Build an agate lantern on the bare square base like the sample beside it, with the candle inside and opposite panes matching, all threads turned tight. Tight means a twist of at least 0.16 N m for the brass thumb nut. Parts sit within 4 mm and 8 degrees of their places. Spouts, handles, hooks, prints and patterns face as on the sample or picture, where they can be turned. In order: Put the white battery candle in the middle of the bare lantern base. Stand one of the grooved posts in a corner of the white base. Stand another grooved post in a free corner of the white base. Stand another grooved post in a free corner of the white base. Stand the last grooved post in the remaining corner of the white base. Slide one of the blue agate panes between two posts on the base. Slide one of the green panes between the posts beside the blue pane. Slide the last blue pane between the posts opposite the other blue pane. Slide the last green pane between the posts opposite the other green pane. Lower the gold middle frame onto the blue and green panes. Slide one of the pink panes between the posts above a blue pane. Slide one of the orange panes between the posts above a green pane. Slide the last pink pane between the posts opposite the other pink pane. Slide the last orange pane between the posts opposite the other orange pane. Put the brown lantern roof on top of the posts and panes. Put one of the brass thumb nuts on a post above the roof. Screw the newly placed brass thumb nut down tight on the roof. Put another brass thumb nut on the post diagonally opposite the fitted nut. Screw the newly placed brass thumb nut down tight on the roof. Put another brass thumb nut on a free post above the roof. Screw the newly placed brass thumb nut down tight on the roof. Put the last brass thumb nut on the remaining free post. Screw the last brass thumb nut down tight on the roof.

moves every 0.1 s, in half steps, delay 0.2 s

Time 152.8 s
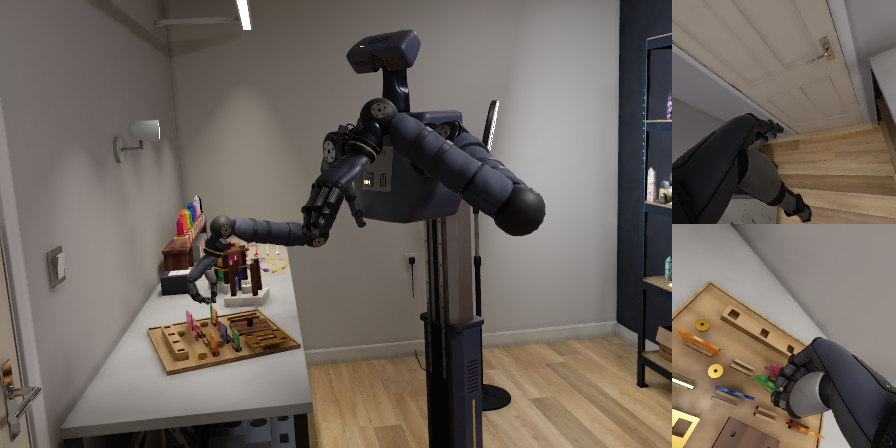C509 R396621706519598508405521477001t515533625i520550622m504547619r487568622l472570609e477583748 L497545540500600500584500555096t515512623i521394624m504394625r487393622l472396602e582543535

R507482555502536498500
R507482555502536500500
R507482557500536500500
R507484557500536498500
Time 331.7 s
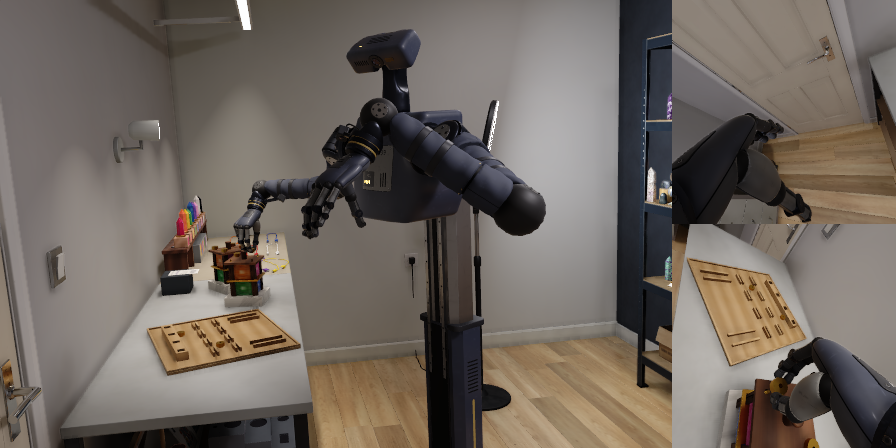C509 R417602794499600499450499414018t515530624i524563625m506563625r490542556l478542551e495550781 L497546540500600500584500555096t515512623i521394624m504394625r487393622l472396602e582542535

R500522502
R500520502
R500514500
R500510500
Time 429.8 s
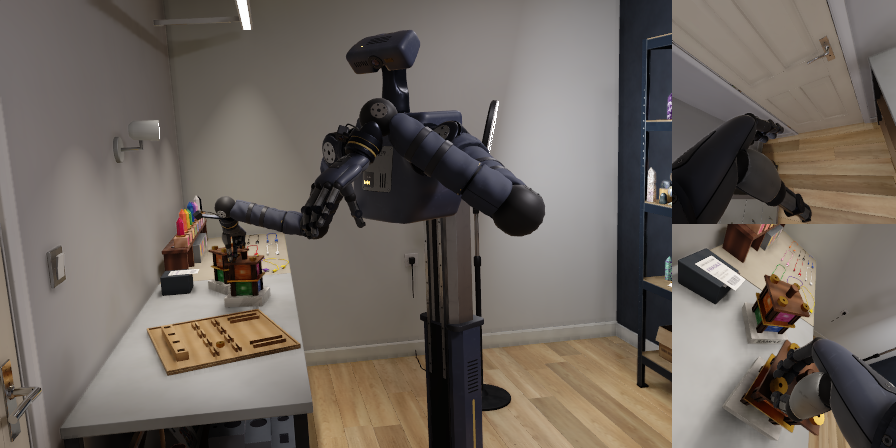C509 R398610796499600502501498600016t515532624i525562625m506564625r490543556l478542550e477579754 L497546539501600500584500555096t515512623i521394624m504394625r487393622l472396602e582543535

R508504501499494496500t500498500i500502500m500502500
R506504501498494498500t499497500i500503500m500503500
R504502501498490498500t499497500i500503500m500504500
R502502500498476500500t499497500m500502500
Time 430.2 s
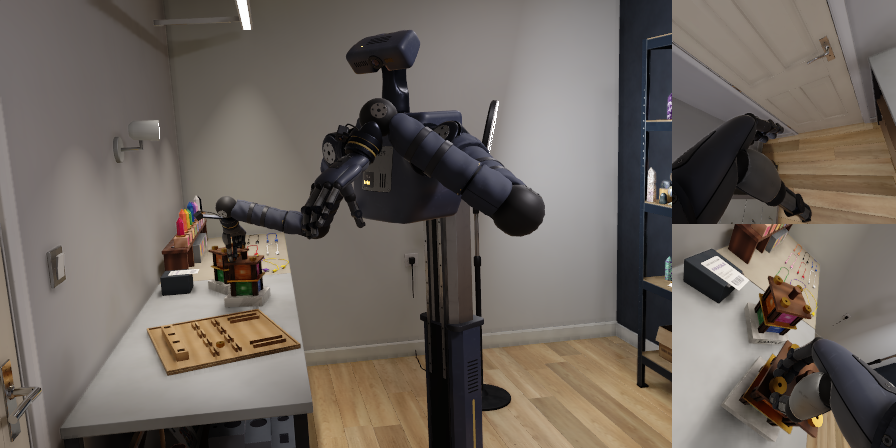C509 R399610796501600502496498600020t516530625i525565626m506565626r490543556l478542550e478579755 L497546539500600500584500555096t515512623i521394624m504394625r487393622l472396602e581543535

R502500500498458502500i500502500
R502500502500430502500t500499500i500501500e564494532
R502498502500406500500
R502498500500394500500i499500500r500498504l500498504
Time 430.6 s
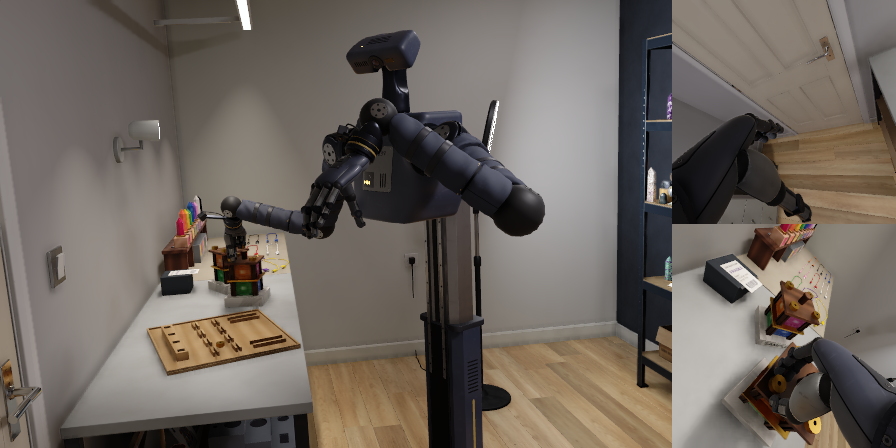C509 R399610797500600501472499596026t515527624i525568626m506568626r490543556l478542550e486578759 L497546539500600500584500555096t515512623i521394624m504394625r487393622l472396602e581543535

R500498500500394500500r500499504l500499503
R500498502500398502500i499498500
R498498502500404502500i499498499r500500502l501500502
R498498502500408502500i499497499
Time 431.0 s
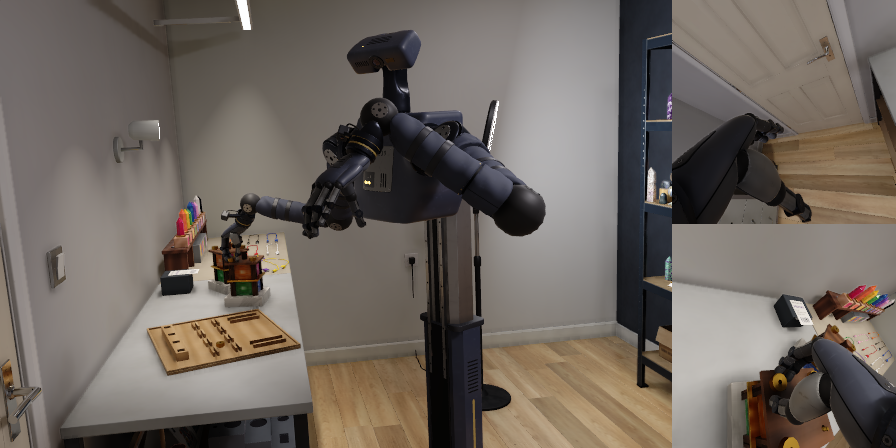C509 R399610797501600501413500549027t515527624i525569626m506568626r490542559l478541553e499571769 L497545540500600500584500555096t515512623i521394624m504394625r487393622l472396602e581543535

R500498500498408500500
R500498500498408500500r500499501l500499501
R498498500500406502500
R498498500500406502500
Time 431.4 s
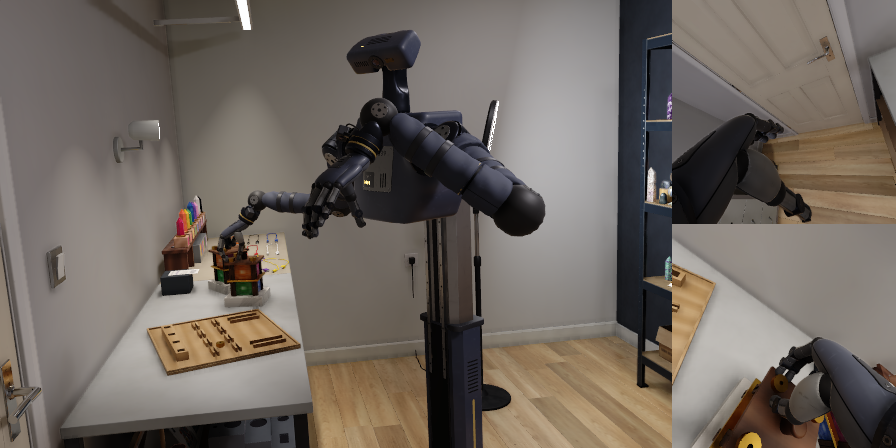C509 R399610797500600501402500481027t515527624i524568625m506568626r490542561l478540555e494561775 L497545540500600500584500555096t515512623i521394624m504394625r487393622l472396602e582543535

R498498500500418500500i500498500
R500498500500436500500i501500500
R502498500500464500500i500501500r500500501l501500501
Rr500500502l501500502
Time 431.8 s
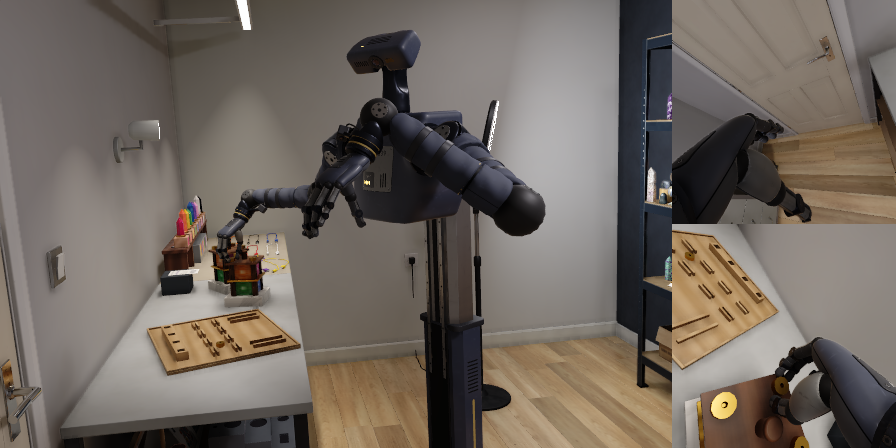C509 R398610797499600500433499426026t515527624i524566625m506568626r490541561l478540556e476553776 L497545540500600500584500555096t515512623i521394624m504394625r487393622l472396602e582543535

R502500502r500499503
Rr500499503l500500502
Rr500500502l500500502
R498500500r500500502
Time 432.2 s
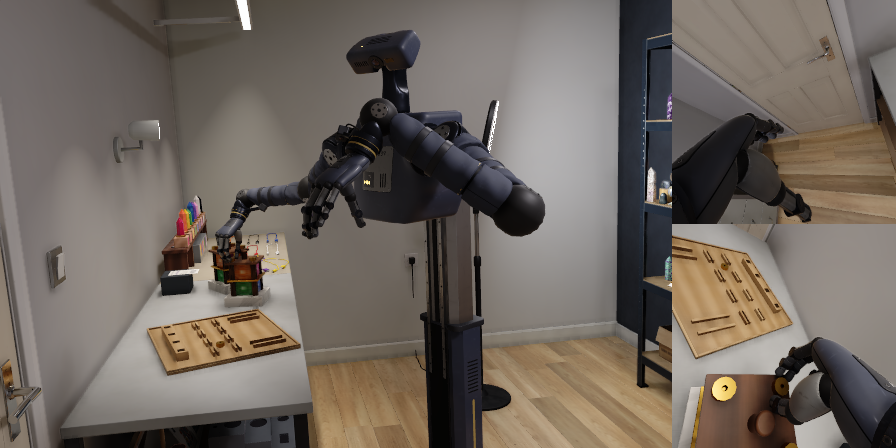C509 R399610797499600500441499419026t515527624i524567625m506568626r490540564l479539557e474552775 L497546539500600500584500555096t515512623i521394624m504394625r487393622l472396602e582543535

R496502499498500500500
R494502499
R496500499
hold
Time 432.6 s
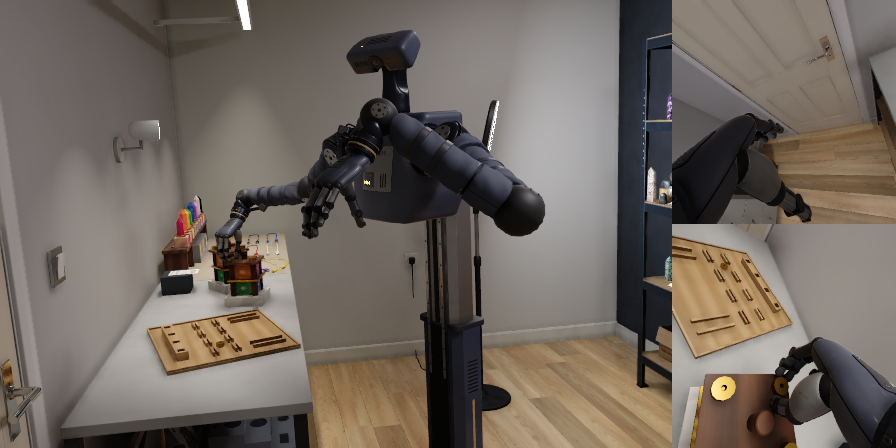C509 R398610797499600499441499419026t515527624i524567625m506568626r490540566l478539559e472551775 L497546539500600500584500555096t515512623i521394624m504394625r487393622l472396602e581543535

hold
R500500500498500502500t500505500i500496500m500494499
hold
Rt500505500i500496500m500494500
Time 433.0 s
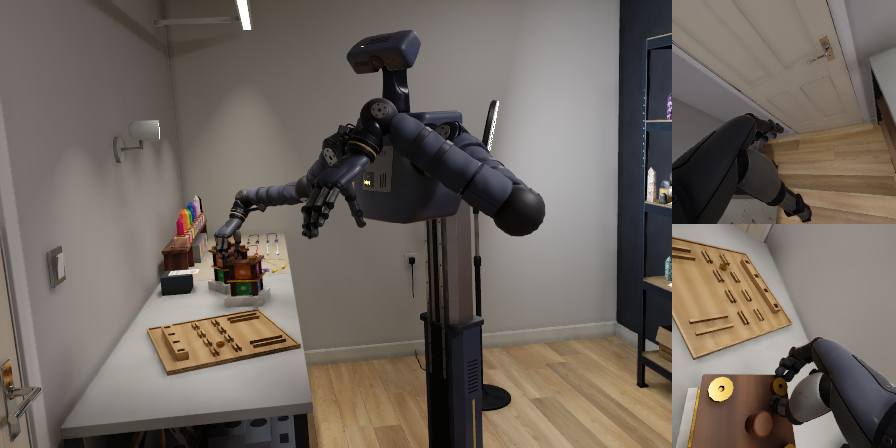C509 R398610797499600498441498419025t515527624i524567625m506567626r490540566l478539559e472551775 L497546539500600500584500555096t515512623i521394624m504394625r487393622l472396602e581543535

Rt501500500i500496500m501500500
Ri500496500m500501500
Rt500503499i499500500m500498499
Rt501514497i499497499m500493498r500500499
R500500500500504500500t501521493i499493497m500490496r500500497l501500497
R500502500500524500500t501518495i499493498m500492497
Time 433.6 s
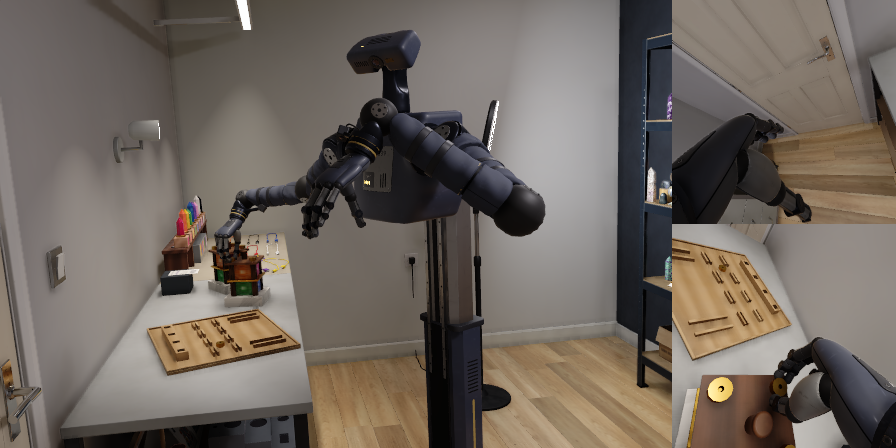C509 R398610797498600498441497419019t515529625i523563625m506563625r490540566l478539559e472551775 L497546539500600500584500555096t515512623i521394624m504394625r487393622l472396602e581543535

R500502500500546500500t501519493i499492497m499491496r500500497
R502502500500556500500t502520494m499490496r500500497l501501498
R502504500500554500500t503523492i498491497m499488495l501501498
R502502500500534500500t505525491i498490497m499486494r500500497l500500498
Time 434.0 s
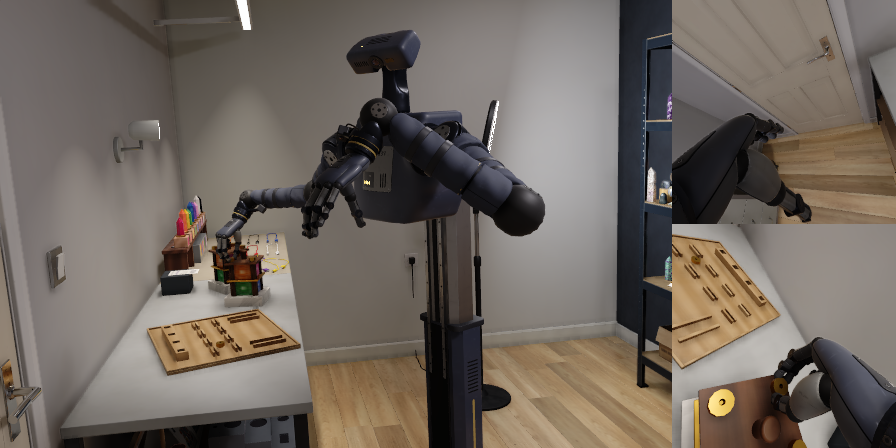C509 R398610797498600499421498439017t513531624i524561625m506563625r490540562l479540556e483557776 L497546539500600500584500555096t515512623i521394624m504394625r487393622l472396602e581543535

Rt506526491r500500497l500500498
Rl500500498
Rr500501497l500501498
R500502502500502500500
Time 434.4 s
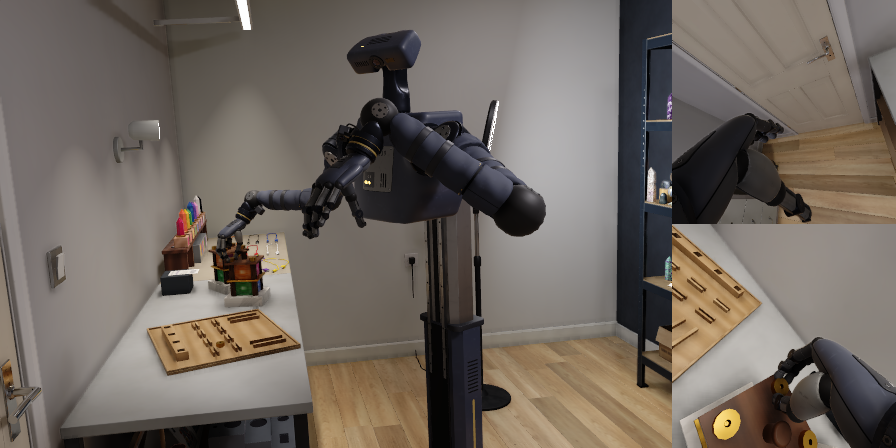C509 R398610797498600499412498452016t513531624i524561625m506563625r490540559l479540553e488559776 L497546539500600500584500555096t515512623i521394624m504394625r487393622l472396602e582543535

R500504502500512500500
R500504502500522500500t507525491r500501499l500501499
R500502500500526498500
R500504502500526498500
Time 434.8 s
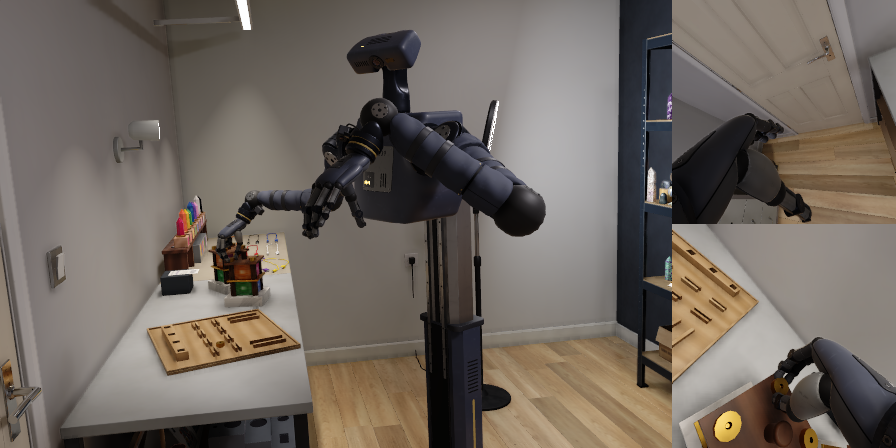C509 R398610797497600499409497459016t513531624i524561625m506563625r490541557l478541552e490560775 L497546539500600500584500555096t515512623i521394624m504394625r487393622l472396602e582543535

R500504502500518500500r499501499
hold
hold
R500504502500512498500
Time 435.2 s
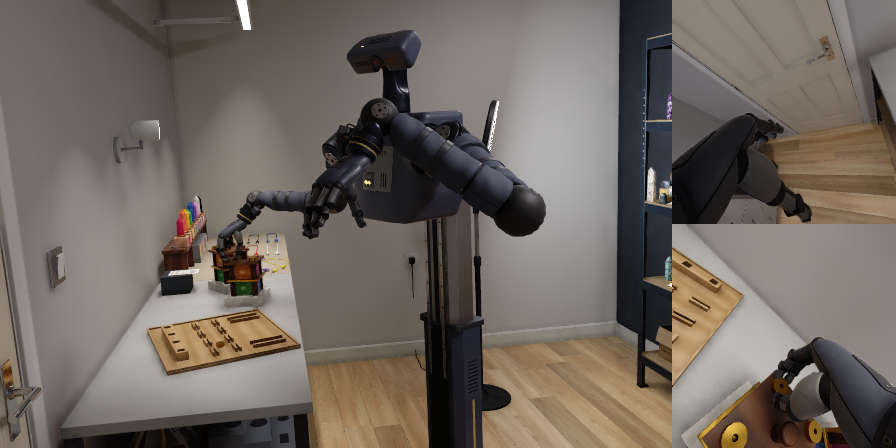C509 R398610797498600499404498471016t513532624i524561625m506563625r490542556l478542551e493561775 L497546539500600500584500555096t515512623i521394624m504394625r487393622l472396602e582543535

R500504502500524498500
R500502502500528500500
R500502502498526500500
R500502502498516500500
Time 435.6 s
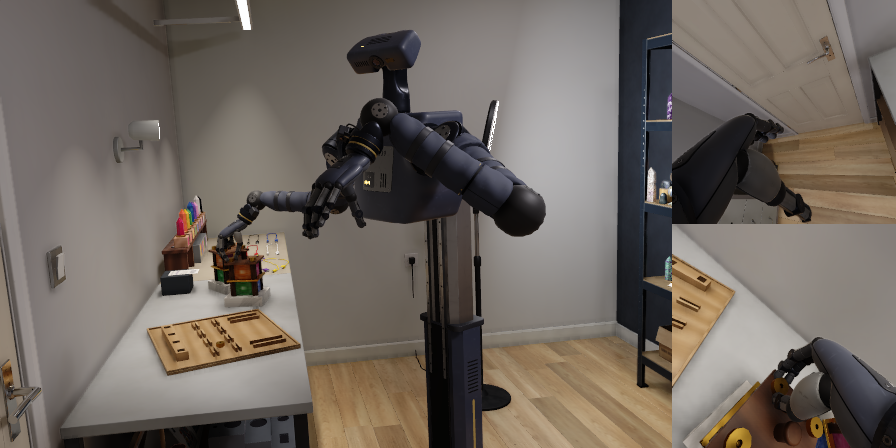C509 R398610797498600500401498484016t512532624i524561625m506563625r490542556l478542551e495562775 L497546539500600500584500555096t515512623i521394624m504394625r487393622l472396602e582543535

Rt509525491i498489496m500486494r500501500
hold
hold
R500504502502512498500
R500504502502524498500e512498502
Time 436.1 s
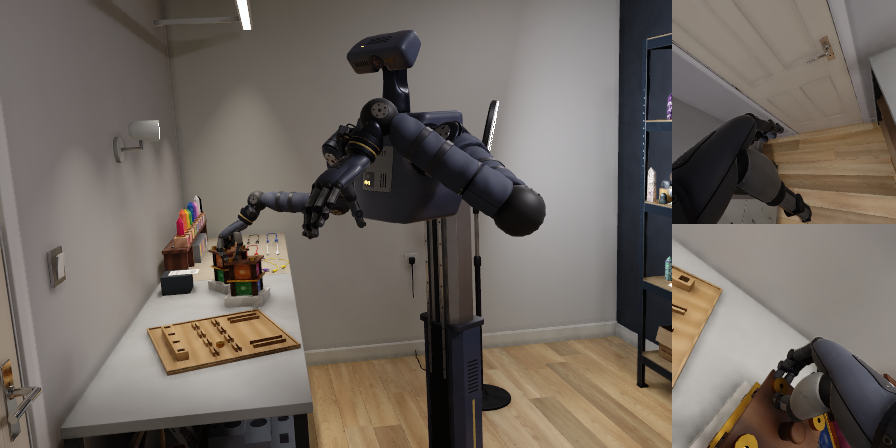C509 R398610797498600499400498491015t512532624i525561625m506563625r490543556l478542551e496563775 L497546539500600500584500555096t515512623i521394624m504394625r487393622l472396602e582543535

R500502502500528500500t510525490
R499502504500528500500
R499502504500518498500
hold
